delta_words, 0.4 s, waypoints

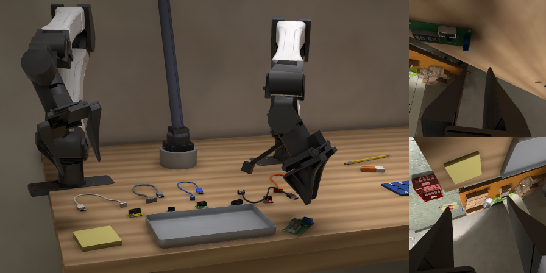R -242 370 1163, 47 74 -49, 85 -22 48, 75. L 226 448 1204, 51 82 -25, 53 -8 84, 27. Camera 501, 1 26 97, 100 -2 0

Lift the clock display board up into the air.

L left 1 down 5 near 10 tipnear 3 ccw 1 open 1
